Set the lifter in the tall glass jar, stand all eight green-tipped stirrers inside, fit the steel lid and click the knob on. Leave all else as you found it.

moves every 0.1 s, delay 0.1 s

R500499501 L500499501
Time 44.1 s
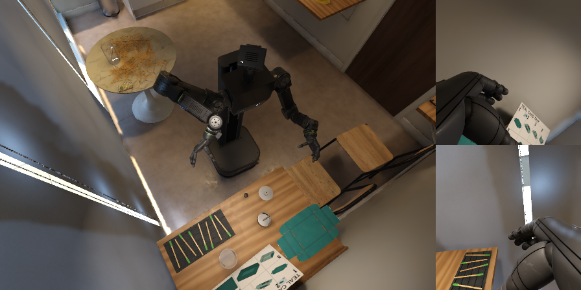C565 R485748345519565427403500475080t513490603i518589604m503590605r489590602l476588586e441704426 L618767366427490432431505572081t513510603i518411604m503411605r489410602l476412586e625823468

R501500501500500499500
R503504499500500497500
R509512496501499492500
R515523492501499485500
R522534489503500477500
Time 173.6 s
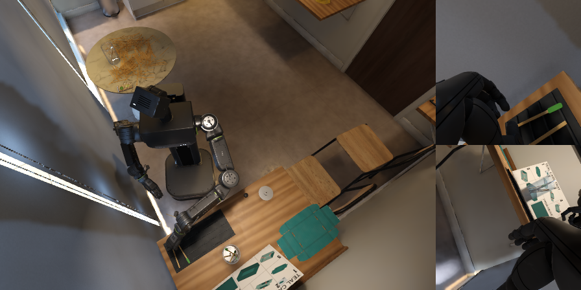C565 R403851333510589456583468455080t513490603i518589604m503590605r489590602l476588586e348810429 L445821260507598480574508567008t514475590i515446591m505464562r492466555l482467550e515776334

L495543503497508488500
L498529502497505493500
hold
hold
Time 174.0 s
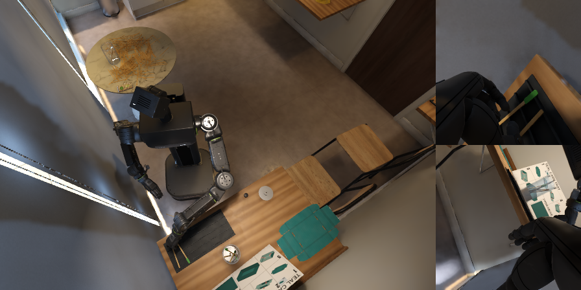C565 R403851333510589456583468455080t513490603i518589604m503590605r489590602l476588586e348810429 L444834260518595476580500560008t514475590i515446591m505464562r492466555l482467550e510781333

hold
hold
L500499501
hold
hold
L501499501
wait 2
L501506501
L501512501
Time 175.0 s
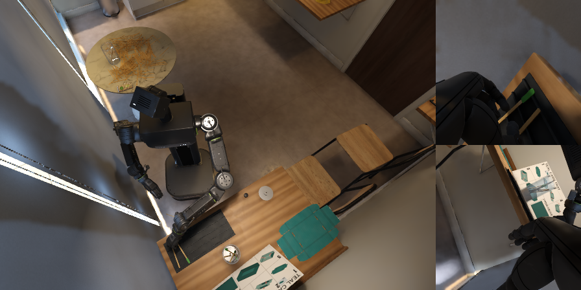C565 R403851333510589456583468455080t513490603i518589604m503590605r489590602l476588586e348810429 L444834260519595475580500560008t514475590i515446591m505464562r492466555l482467550e509781334

L500517501
L500518501
L500517501
L501514501
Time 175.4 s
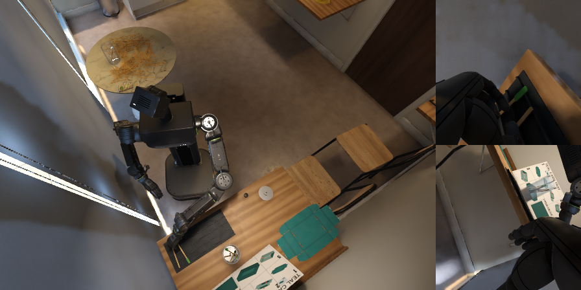C565 R403851333510589456583468455080t513490603i518589604m503590605r489590602l476588586e348810429 L444839260519595475580500560008t514475590i515446591m505464562r492466555l482467550e508783334

L501512501
L501509501
hold
hold
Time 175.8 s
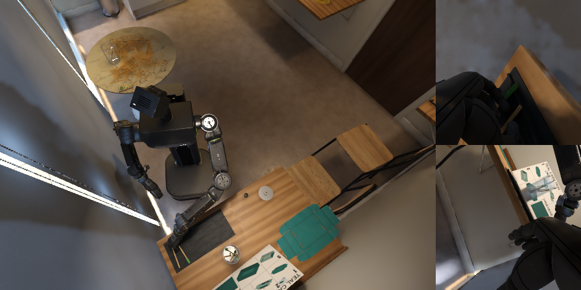C565 R403851333510589456583468455080t513490603i518589604m503590605r489590602l476588586e348810429 L444843260519595475580500560008t514475590i515446591m505464562r492466555l482467550e507786335

L500501501
hold
hold
hold
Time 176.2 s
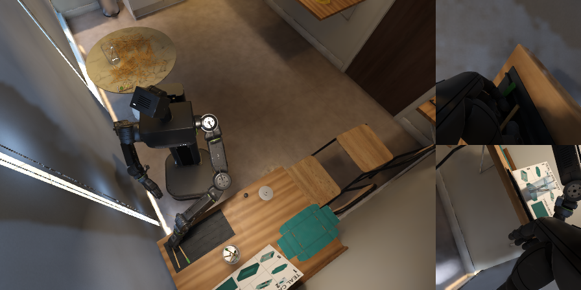C565 R403851333510589456583468455080t513490603i518589604m503590605r489590602l476588586e348810429 L444844260519595475580500560008t514475590i515446591m505464562r492466555l482467550e507786335

L501499501t500495500i500505500
hold
hold
Li500505500
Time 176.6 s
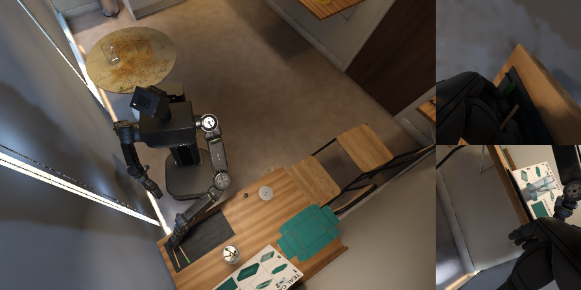C565 R403851333510589456583468455080t513490603i518589604m503590605r489590602l476588586e348810429 L444844260519595475580500560002t514471590i515450592m505464562r492466555l482467550e507786335

Li500505500
Lt500498500i500505500
Lt500497500i501505499
L500499501t500499500i500501500
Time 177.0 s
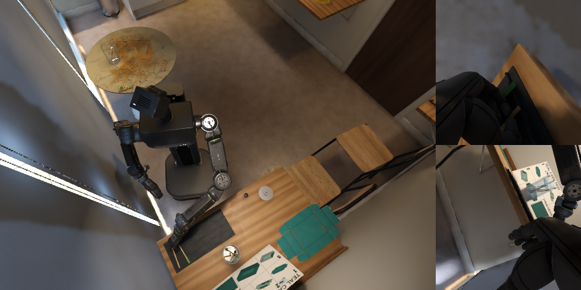C565 R403851333510589456583468455080t513490603i518589604m503590605r489590602l476588586e348810429 L444844260519595475580500560000t514470590i516454592m505464562r492466555l482467550e507786335

Lt501499499i501502499m500500499r500500499
Lt501498498i501503498m500500498r500500498l500500498
Lt501496498i501504498m500500497r500500497
Lm500500497
Lm500500497r500500498l501500498
